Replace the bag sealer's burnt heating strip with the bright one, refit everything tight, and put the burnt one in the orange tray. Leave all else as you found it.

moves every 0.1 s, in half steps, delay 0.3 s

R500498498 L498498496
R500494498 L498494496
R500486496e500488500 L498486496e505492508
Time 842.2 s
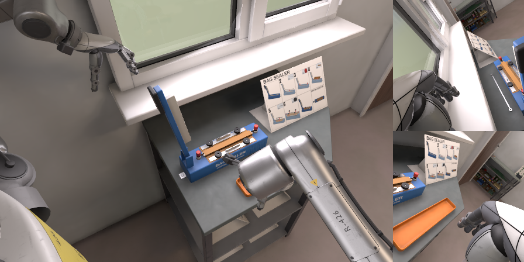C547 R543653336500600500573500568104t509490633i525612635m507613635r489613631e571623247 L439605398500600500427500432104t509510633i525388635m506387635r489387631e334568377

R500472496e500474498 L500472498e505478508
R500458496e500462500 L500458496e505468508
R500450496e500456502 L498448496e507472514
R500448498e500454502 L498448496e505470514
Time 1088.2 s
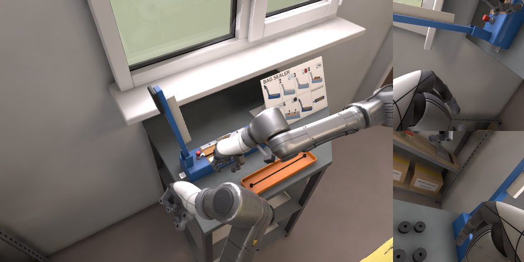C547 R516680366498600501400498499019t515526633i517574635m507547579r489543571e628620379 L477661323446582479546507411009t517467622i519431623m506453580r489456571e490667244

R499520486498480498500r500499500
R501518492500486498500i500501500e485484511
R500512496500490500500
R500508496500494500500
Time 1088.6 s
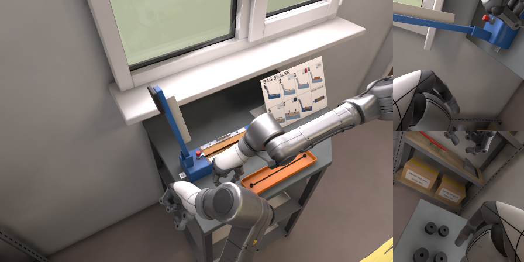C547 R516686359500600500403500476019t515526634i517575635m507547580r489543571e625617381 L477661323446582479546507411009t517467622i519431623m506453580r489456571e490667244

R500504498500496500500
hold
hold
hold
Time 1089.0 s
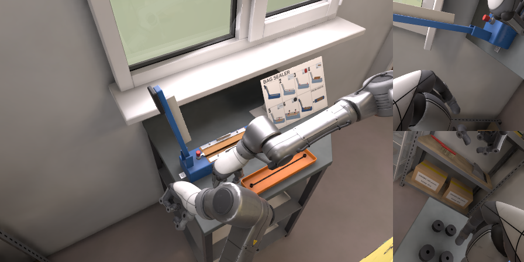C547 R516688359500600500405500470019t515526634i517575635m507547581r489543571e623616383 L477661323446582479546507411009t517467622i519431623m506453580r489456571e490667244

R502510498
R502520496500498500500
R502524496
R500520498
R500514498
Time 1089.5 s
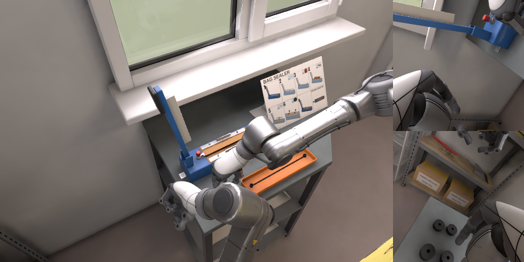C547 R516690359500600499405500469019t515526634i517575635m507547581r489543571e623617382 L477661323446582479546507411009t517467622i519431623m506453580r489456571e490667244

R500508498
hold
hold
hold
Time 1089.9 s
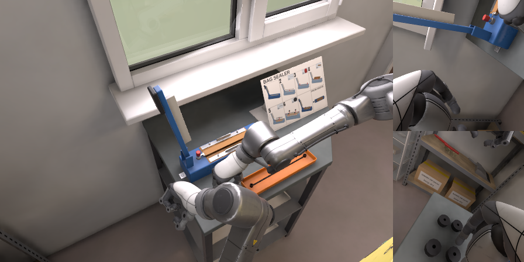C547 R516694359500600499405500468019t515526634i517575635m507547581r489543571e622618381 L477661323446582479546507411009t517467622i519431623m506453580r489456571e490667244

Rt500502500i499497500
Rt501503500i500496500
Ri500495500
Rt500503501i500495500
Rt500503501i500495500
Rt500503500i500495500
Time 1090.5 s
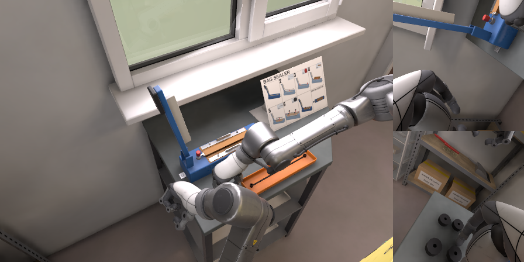C547 R516695359500600499405500468015t515528634i516572635m507547581r489543571e622618381 L477661323446582479546507411009t517467622i519431623m506453580r489456571e490667244

Rt501505500i501495500
Rt500504499i500497499m500500499
Rt501509497i501492497m500500497r500501498
Rt501514495i502487495m500500496r500500497
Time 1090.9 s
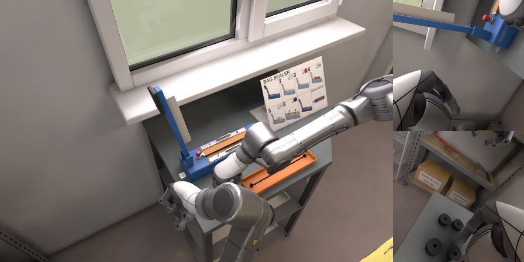C547 R516695359500600499405500468011t515531635i517568636m507547581r489543571e622618381 L477661323446582479546507411009t517467622i519431623m506453580r489456571e490667244

Rt501515496i502486496r500500497
Rt501514497i502487496m500500497r500500497
R500492498t501514497m500500497r500500497
R500486498t501513496m500500497r500500497
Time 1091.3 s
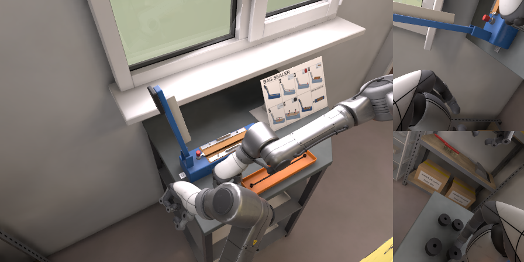C547 R516695359500600499405500468009t516532634i517567635m507548577r489543568e622618381 L477661323446582479546507411009t517467622i519431623m506453580r489456571e490667244

R500476502502498500500t501513496m500500497r500501497
R499466508502492500500t501513496m500500497r500501497
R494454525500486500500t501513496m500500497r500501497
R489446549500480500500t501513496m500500497
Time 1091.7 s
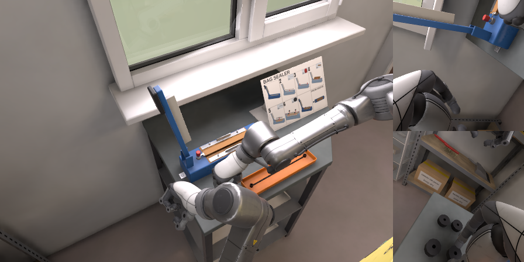C547 R516692359500600500405500468009t516533634i517567635m507548574r489544564e623617382 L477661323446582479546507411009t517467622i519431623m506453580r489456571e490667244

R487444567500474498500t501513496m500500497r500501498
R483446577500472498500t500513496m500501497
R483450575500476500500t500513496r500502499
R486458563498480500500t500513497
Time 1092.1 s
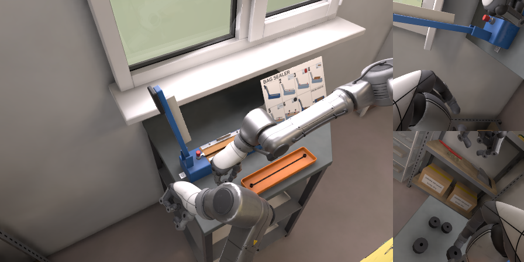C547 R515682368500600500411500455009t516533634i517567635m507548570r489545561e618601389 L477661323446581478546507411009t517467622i519431623m506453580r489456571e490667244

R489468547498484500500t500513497
R492480535500488500500t500513496
R496492524502490498500t500514496
R497502514t500513496
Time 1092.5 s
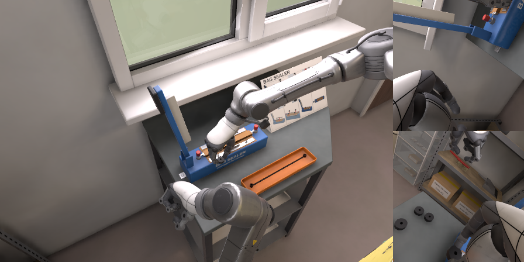C547 R512675381500600500418499443009t516532634i517567635m507549568r489547560e611591392 L477661323446582479546507411009t517467622i519431623m506453580r489456571e490667244

Rt500513496
R500502500500500500500t500513496
Rt500513496
Rt500513496
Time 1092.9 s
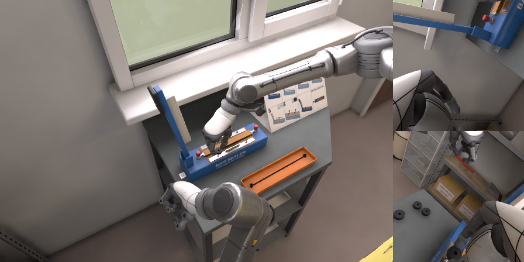C547 R511674386500600500421500438009t516532634i517567635m507549568r489547560e609591392 L477661323446582479546507411009t517467622i519431623m506453580r489456571e490667244

Rt500513497
R500500496t500513497
R500504496t500513496i502486495
R500510496t500513496
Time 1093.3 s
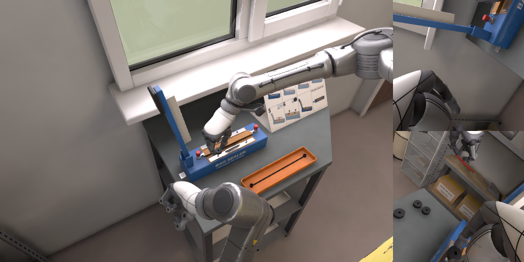C547 R511674386500600500421500438009t516532634i517567635m507549568r489547560e609592392 L477661323446582479546507411009t517467622i519431623m506453580r489456571e490667244

R502514498t500514496
R502514498t500514496i502487496
R500510498t500514496
R500508498500510500500t500514496
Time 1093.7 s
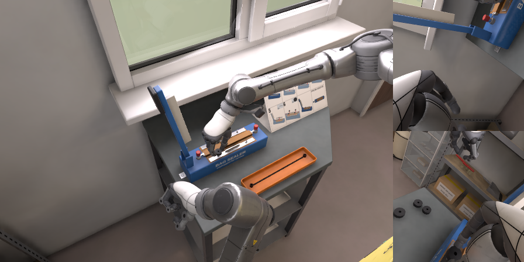C547 R511676386500600500421500438009t515532634i517566635m507549568r489547560e609593392 L477661323446582479546507411009t517467622i519431623m506453580r489456571e490667244

R500504498500528500500t500514497
R502500498502542500500t500514497
R502498500502548500500t500514496
R502498498500548500500t500513496
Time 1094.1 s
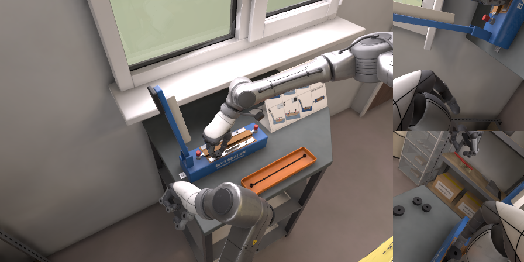C547 R510678386500600500416500446009t516532634i517566635m507549568r489547560e610594392 L477661323446582479546507411009t517467622i519431623m506453580r489456571e490667244

R502500498500548502500t500513496
R502500498500548502500t500513496
R502498496500548502500t500513496
R502498496502538500500t500513496
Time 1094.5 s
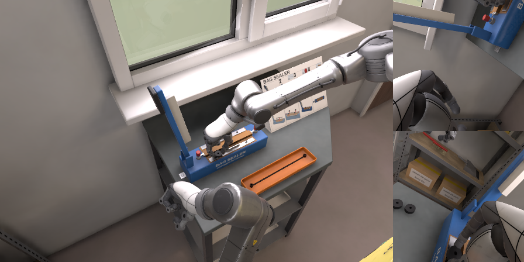C547 R511678386500600500402500481009t516532634i517567635m507549568r489547560e616595391 L477661323446582478546507411009t517467622i519431623m506453580r489456571e490667244

R500498498502520500500t500513496
Rt500513496
Rt500513496
Rt500513496
